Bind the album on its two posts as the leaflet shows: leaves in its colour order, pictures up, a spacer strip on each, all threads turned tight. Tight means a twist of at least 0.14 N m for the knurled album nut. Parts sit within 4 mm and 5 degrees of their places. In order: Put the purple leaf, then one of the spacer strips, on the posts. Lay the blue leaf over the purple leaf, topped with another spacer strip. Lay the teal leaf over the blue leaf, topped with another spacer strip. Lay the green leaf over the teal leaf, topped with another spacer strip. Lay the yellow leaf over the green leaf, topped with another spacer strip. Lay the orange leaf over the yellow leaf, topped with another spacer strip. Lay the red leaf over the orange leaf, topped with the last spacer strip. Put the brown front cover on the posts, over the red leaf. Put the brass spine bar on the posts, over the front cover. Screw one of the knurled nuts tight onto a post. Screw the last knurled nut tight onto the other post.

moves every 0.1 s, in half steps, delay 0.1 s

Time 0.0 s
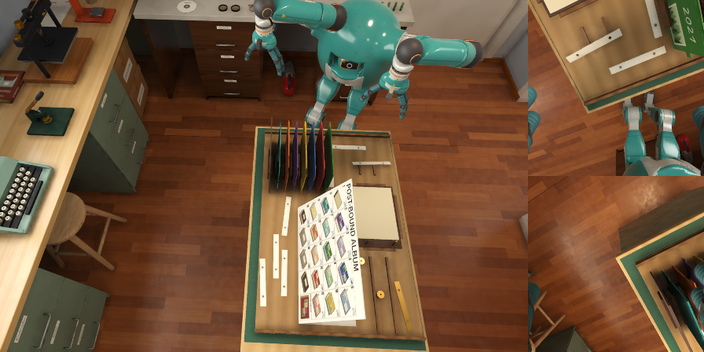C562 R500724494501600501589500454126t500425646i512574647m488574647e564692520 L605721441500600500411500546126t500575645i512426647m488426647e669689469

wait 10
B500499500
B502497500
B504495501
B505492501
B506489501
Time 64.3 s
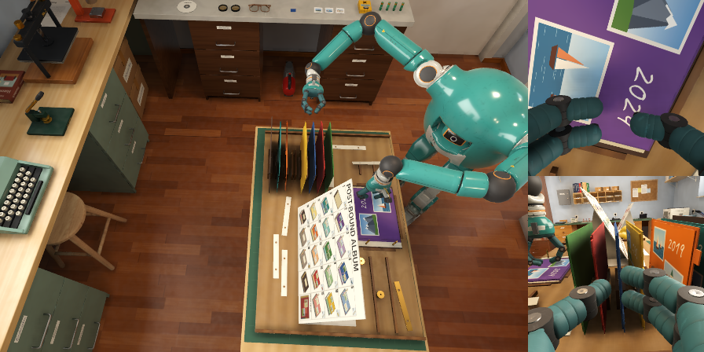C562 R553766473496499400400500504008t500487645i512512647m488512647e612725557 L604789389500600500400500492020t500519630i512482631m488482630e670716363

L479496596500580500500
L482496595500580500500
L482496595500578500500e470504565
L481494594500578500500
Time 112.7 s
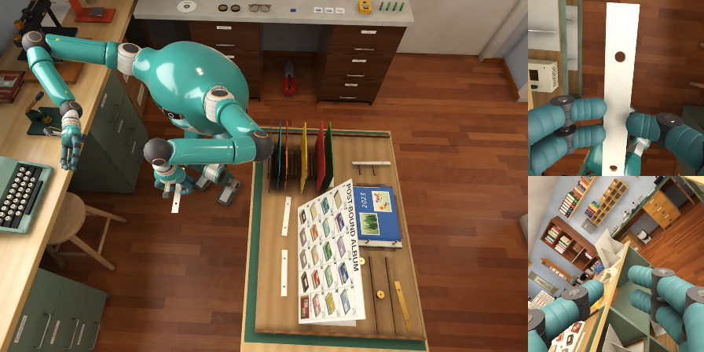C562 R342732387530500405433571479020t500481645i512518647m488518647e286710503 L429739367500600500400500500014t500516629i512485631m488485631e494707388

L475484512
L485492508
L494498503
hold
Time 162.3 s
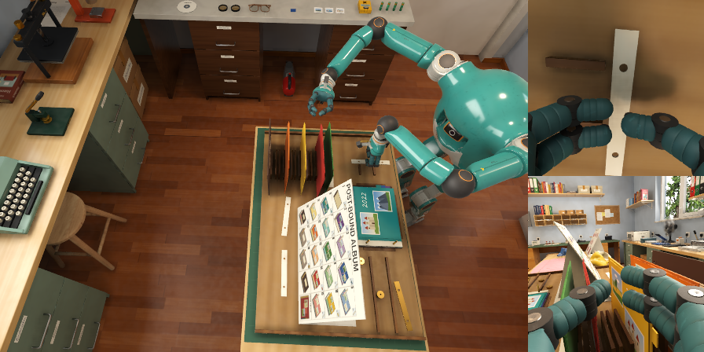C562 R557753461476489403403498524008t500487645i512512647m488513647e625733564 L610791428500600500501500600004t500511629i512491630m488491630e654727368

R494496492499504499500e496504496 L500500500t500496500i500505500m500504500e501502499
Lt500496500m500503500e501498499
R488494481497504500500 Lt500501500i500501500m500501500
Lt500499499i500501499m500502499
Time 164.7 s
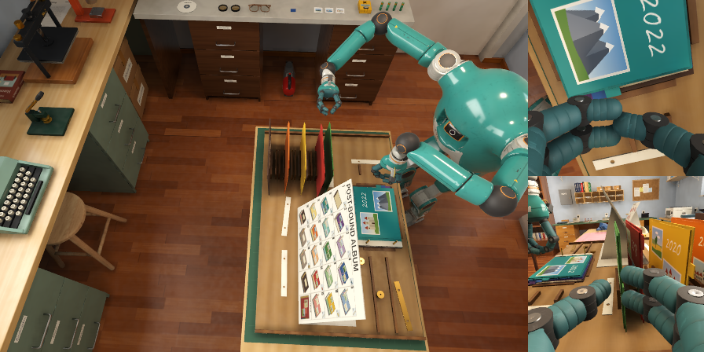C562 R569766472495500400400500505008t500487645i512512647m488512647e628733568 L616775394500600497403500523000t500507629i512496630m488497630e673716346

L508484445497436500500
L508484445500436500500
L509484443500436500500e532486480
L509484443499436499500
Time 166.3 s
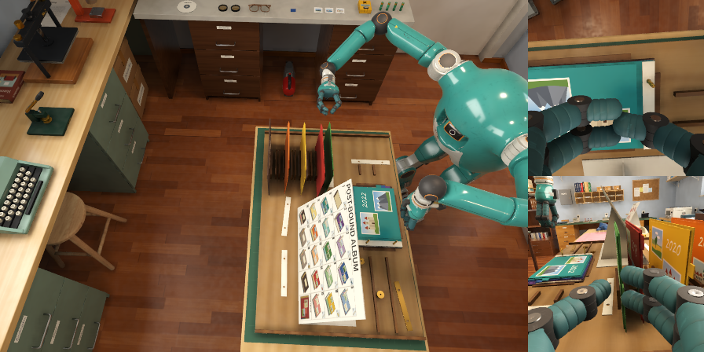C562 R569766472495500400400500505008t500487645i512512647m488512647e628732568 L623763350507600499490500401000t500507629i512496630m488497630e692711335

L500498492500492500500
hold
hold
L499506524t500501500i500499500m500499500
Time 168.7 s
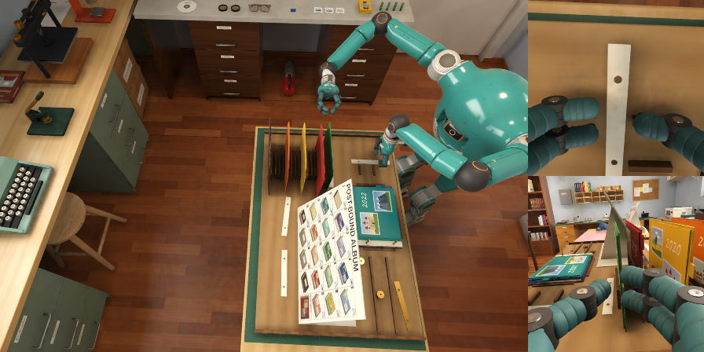C562 R569766472495500400400500505008t500487645i512512647m488512647e628733568 L621792430500600500495500400026t500522630i512480631m488479630e657715367

hold
L497514500500498500500
L496528499500496500500
L499530499
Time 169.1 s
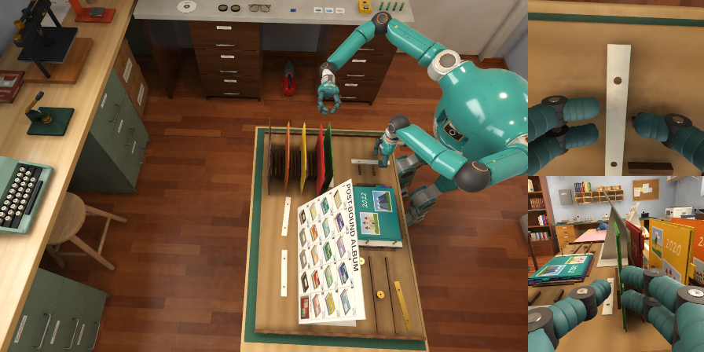C562 R569766472495500400400500505008t500487645i512512647m488512647e628733568 L621794429500600500496500400026t500522630i512480631m488479630e657717367

L500522500
L500518500501500501500
L500518500
hold
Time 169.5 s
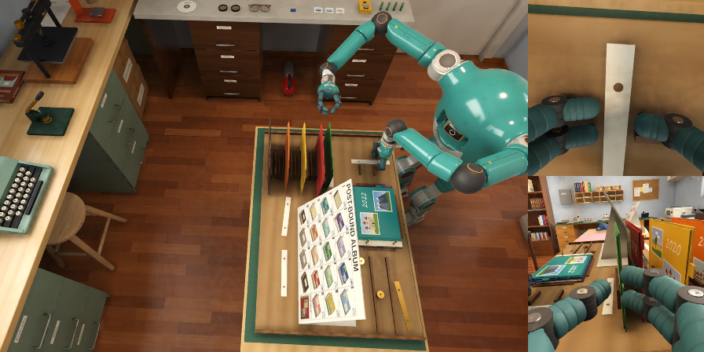C562 R569766472495500400400500505008t500487645i512512647m488512647e628733568 L621799429500600500497500400026t500522630i512480631m488479630e656719367

L500504500
Lt500494500i500505500m500505500
hold
hold
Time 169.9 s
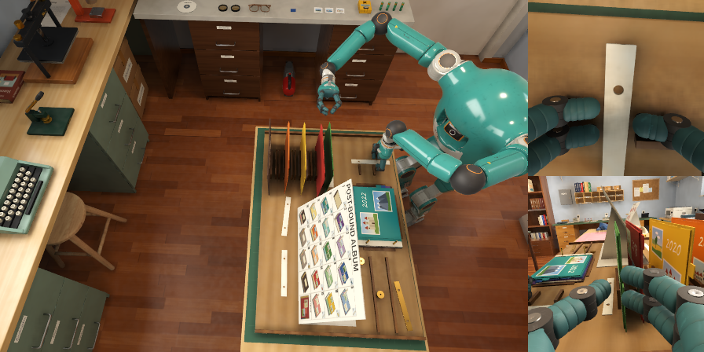C562 R569766472495500400400500505008t500487645i512512647m488512647e628733568 L621799429500600500497500400019t500518629i512483630m488482630e656720367

Lt500497500i500505500m500505500
hold
Lt500503500i500500501m500499500
Lt500500499i500501499m500501499
Lt500499499i500501499
Lt500497499i500503499m500503499
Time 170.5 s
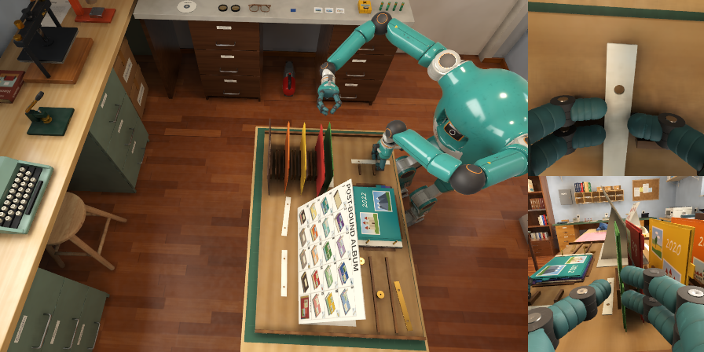C562 R569766472495500400400500505008t500487645i512512647m488512647e628733568 L621799430500600501497501400015t500517629i512485630m488485630e656720367

hold
L501498499
L500492497
L499484499
L500478500t500497499
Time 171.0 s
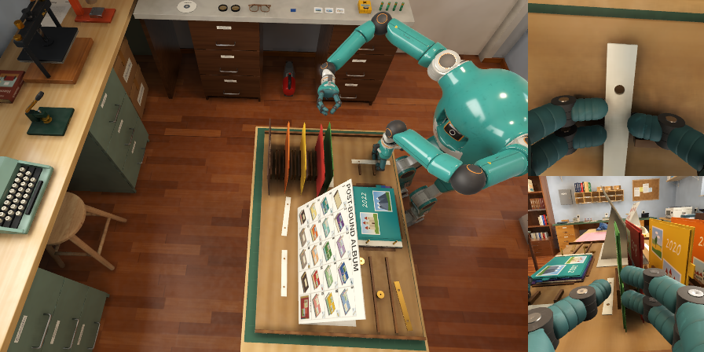C562 R569766472495500400400500505008t500487645i512512647m488512647e628733568 L621798429500600500497500400014t500517629i512486630m488486630e656719367

L501472501
L500466500
L500472500
L500486500
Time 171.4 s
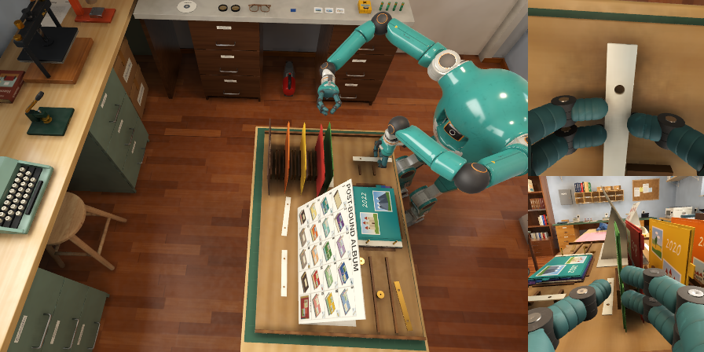C562 R569766472495500400400500505008t500487645i512512647m488512647e628733568 L621792429500600500497500400014t500517629i512486630m488486630e658716366

hold
hold
hold
R496518480501500501500 L500490500
R493536458 L500480497
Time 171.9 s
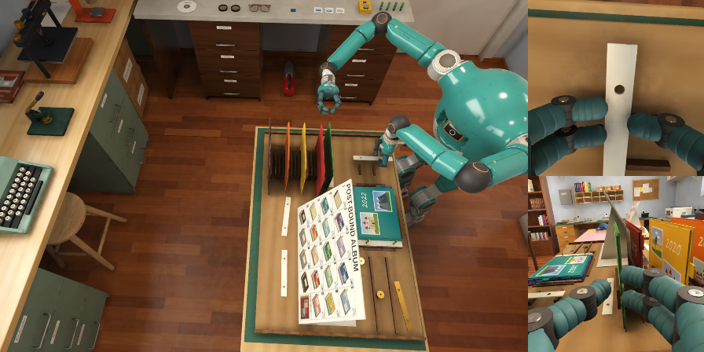C562 R569766472495500400400500505008t500487645i512512647m488512647e627733567 L621791429500600500497500400014t500517629i512486630m488486630e658715366

R489548444 L498472490
R489550441 L499470483
R492536449 L502472472
R497520462 L503478459499500499500
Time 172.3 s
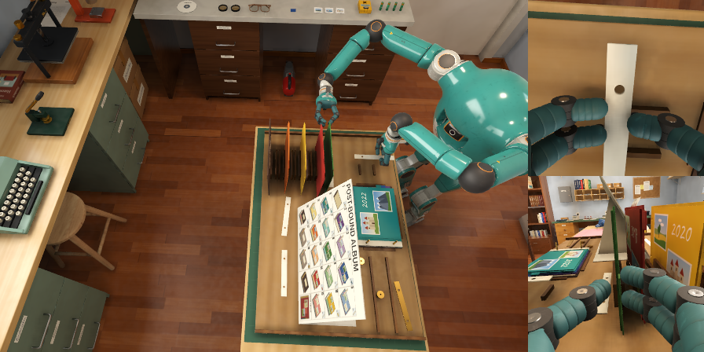C562 R567776460496500400400500504008t500487645i512512647m488512647e620740559 L621785427500600500497500400014t500517629i512486630m488486630e660712363

R499508472 L502480445500500497500
R499504475 L502480436500500497500
R499500475 L503480423e541488453
R499500475 L501478414500502497500
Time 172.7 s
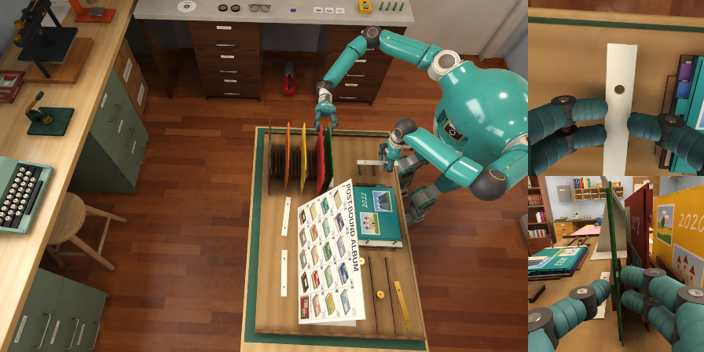C562 R567778454495500400400500505008t500487645i512512647m488512647e618742556 L621781414501600500497500400014t500517629i512486630m488486630e667711355

R499500475 L502474407
R498500476t500504500i500495500m500496500 L502472404498500496500
R498500485i500494500m500495500 L502472404
Rt500504500i500494499m500495500 L502474404
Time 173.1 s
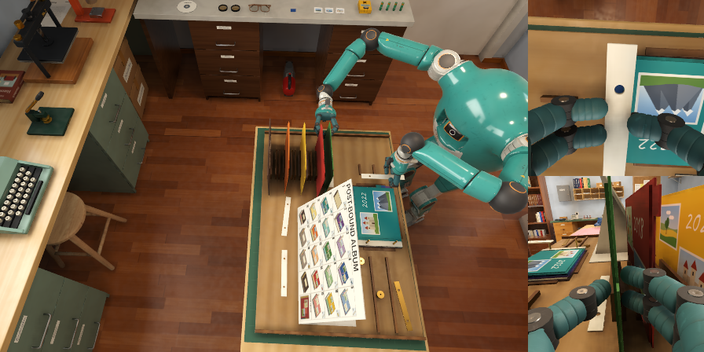C562 R566778449495500400400500505005t500489645i512510647m488510647e617743554 L622775394503600500496500400014t500517629i512486630m488486630e677710344

Rt500499500i500495499m500497500 L502474404500500497500
Rt500509496i500492497m500493497 L502472404
Rt500519490i500486493m500486493 L502472407499502499500
Rt500526484i500481489m500481489 L502474409497502497500e532494483
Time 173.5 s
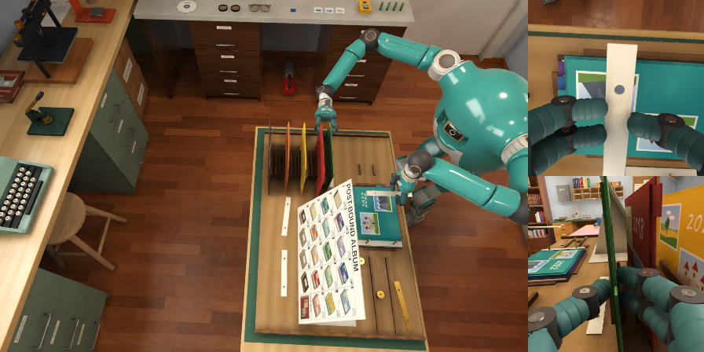C562 R566778449495500400400500505000t500490645i512507647m488508647e617743554 L622769373505600500496501400014t500517629i512486630m488486630e687711338

Rt500525485 L503478418t500496498m500502500
Ri500481490m500481490 L502480428
Rt500524486 L501484443499500499500
L500488459
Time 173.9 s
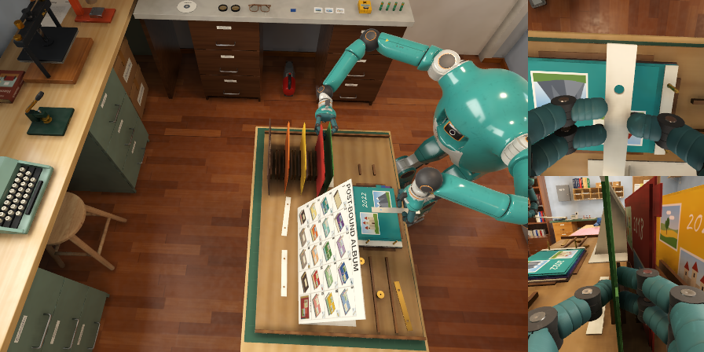C562 R566778449495500400400500505000t500491644i512506646m488507646e617743554 L623764356506600500496500400014t500517629i512486630m488486631e691711335

L500490467
L500492470
L501496482
hold
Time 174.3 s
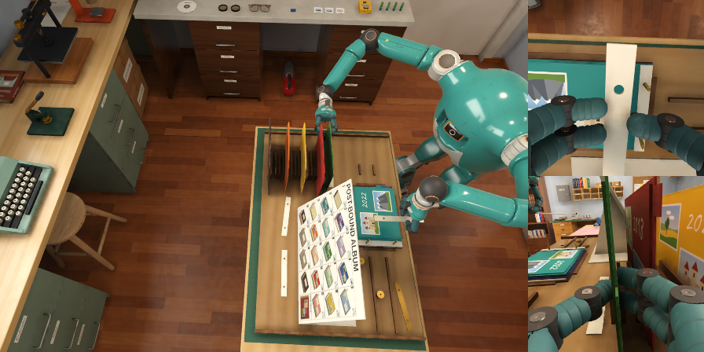C562 R566778449495500400400500505000t500491644i512506646m488507646e617743554 L623762349507600499496500400014t500517629i512486631m488486631e692711335

L500500500
hold
R501498501
R502490515500498500500 L500500500501500499500
R502476530
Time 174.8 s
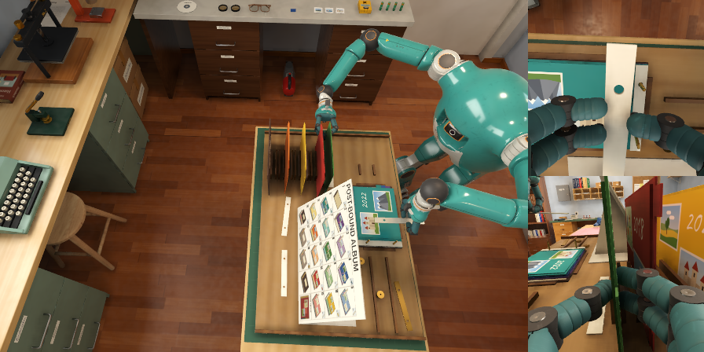C562 R566777450495500400400500505000t500491644i512506646m488507646e617742555 L623762349507600499496500400014t500517629i512486631m488486631e692711335

R502456527
R502438515
R504422507
R509420503499500499500
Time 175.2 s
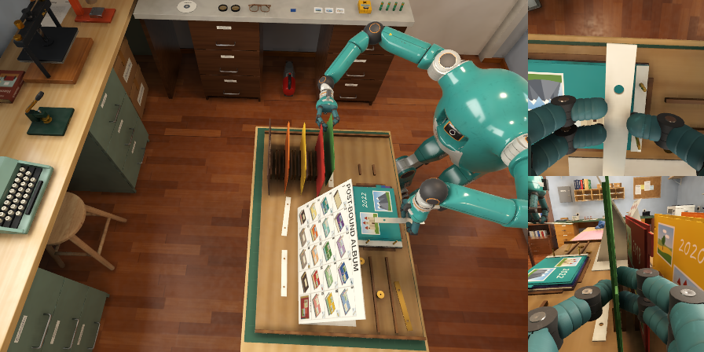C562 R567765454496501400400500504000t500491644i512507646m488507646e621735559 L623762349507600500495500400014t500517629i512486630m488486631e692711335

R524434498497500492500
R544452491498500485500
R563464485498498476500
R576472480497498468500
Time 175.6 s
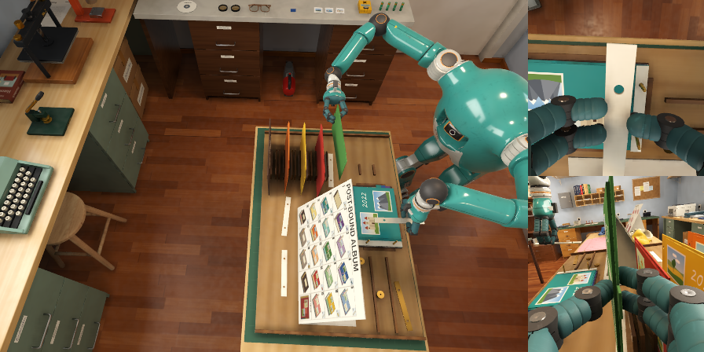C562 R576753452496500400401511504000t500492644i512507647m488507646e625729564 L623762349507600500496500400014t500517629i512486630m488486631e692711335

R569486479497500459500e521480519
R554494480497500451500
R540502483497500448500
R532508483497500445500
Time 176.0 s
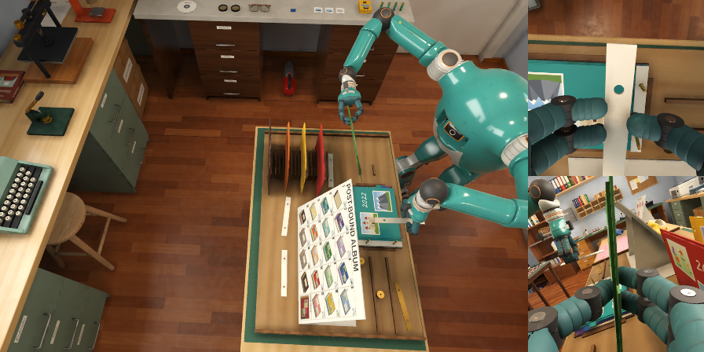C562 R588752448496500400410544504000t500492644i512507647m488507646e628726567 L623762349507600500496500400014t500517629i512486630m488486631e692711335

R528512485497500445500
R526512483497500445500
R528514482497500448500
R532516478497500448500
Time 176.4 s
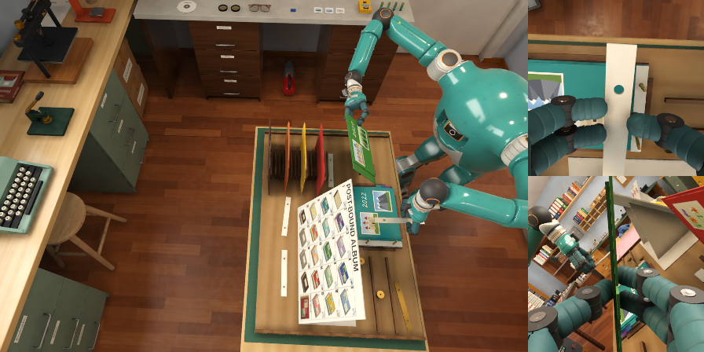C562 R594754445496500400435576503000t500492644i512507647m488507646e627727566 L623762349507600500496500400014t500517629i512486630m488486631e692711335

R539522473498500446500
R548528466497500448500
R558540455497500448500e475528474
R560544447497500448500
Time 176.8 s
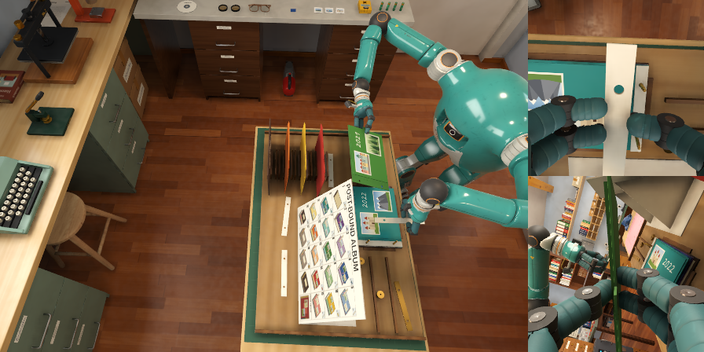C562 R604761437496500400470595501000t500491644i512507647m488507646e624731563 L623762349507600500496500400014t500517629i512486630m488486631e692711335

R557542433497500453500
R548538422499500460500e455550437
R529528407499500475500e450538415
R509516396500502489500e451524397
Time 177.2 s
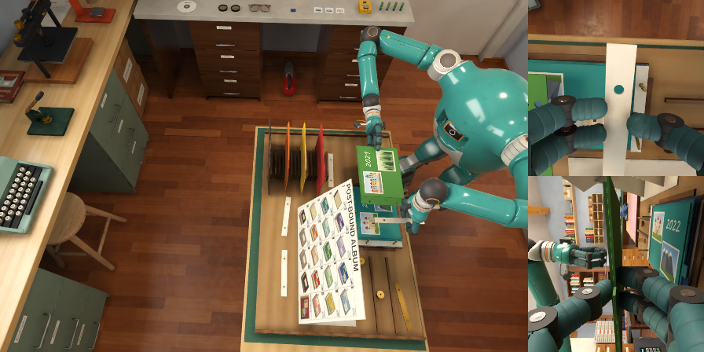C562 R614768421497500400498600500000t500491644i512507646m488507646e614741549 L623762349507600500495500400014t500517629i512486630m488486631e692711335

R499510392e458516393
R496506395e466506395
R494504415
R494502439
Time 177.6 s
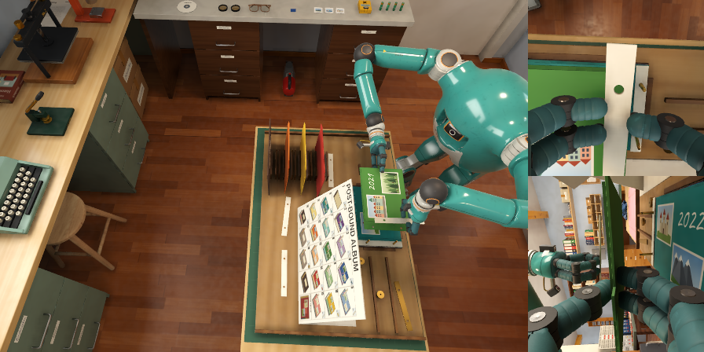C562 R614770399496500400500600500000t500491644i512507646m488507646e607744527 L623763349507600500496500400014t500517629i512486630m488486631e692711335

R496502469
hold
hold
R499498501
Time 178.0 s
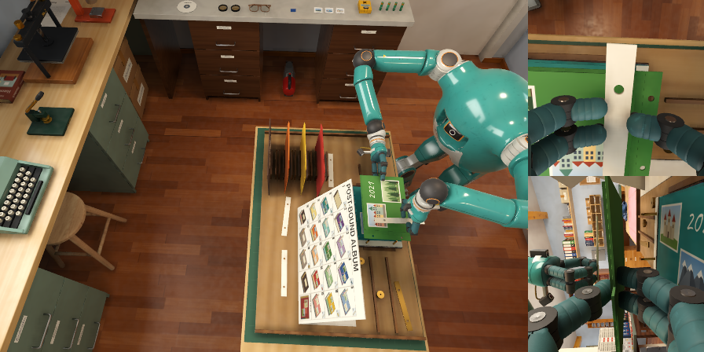C562 R614770395496500400500600500000t500491644i512507646m488507646e606744523 L623762349507600500495500400014t500517629i512486630m488486631e692711335

hold
hold
R496516499499498499500
R492530500500496497500
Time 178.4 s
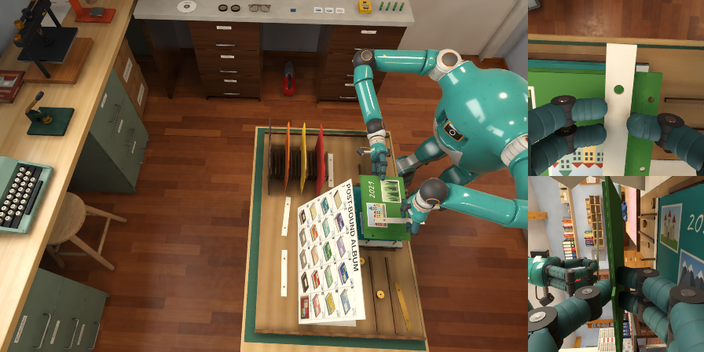C562 R613771395496500400500600500000t500491644i512507646m488507646e606746523 L623762349507600500496500400014t500517629i512486630m488486631e692711335

R494534500
R497526500
R501516499
R500506500
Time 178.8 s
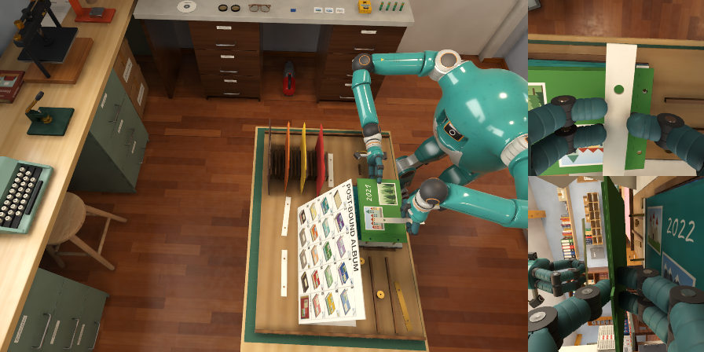C562 R613777395497501400501600501000t500491645i512507646m488507646e607751524 L623762349507600500496500400014t500517629i512486630m488486631e692711335

hold
hold
R499506499
R496512499
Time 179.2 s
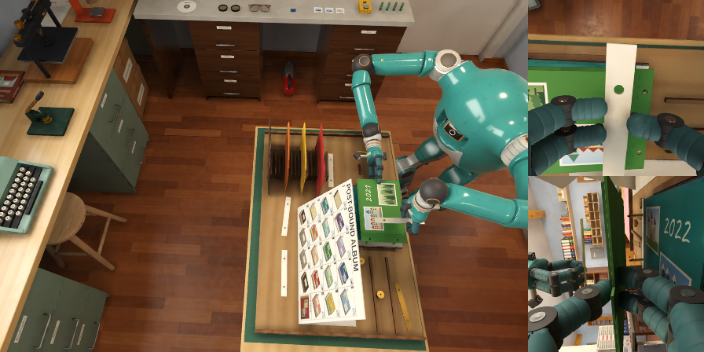C562 R612778395497501400501600501000t500491645i512507646m488507646e607752524 L623762349507600500496500400014t500517629i512486630m488486631e692711335

R497514500
R500514500501500499500
R500508497508500500500
R500502494517500499500
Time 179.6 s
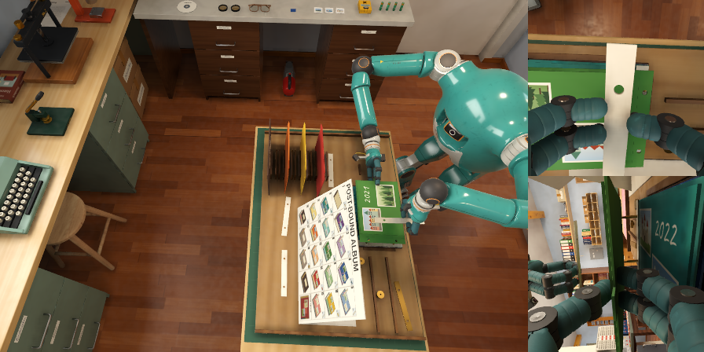C562 R612781395497503400501600503000t500491644i512507646m488507646e607753523 L623762349507600500496500400014t500517629i512486630m488486631e692711335

R500498494514500499500
hold
hold
hold
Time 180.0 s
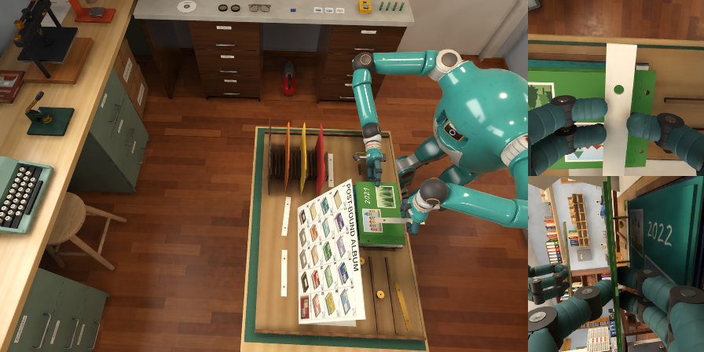C562 R612781394497510400501600510000t500491644i512507646m488507646e606747522 L623762349507600500496500400014t500517629i512486630m488486631e692711335

R501490501494500500500
R500480503490500502500
R500476506489500500500
R500478506489500500500e503512508 Li500502499m500503498
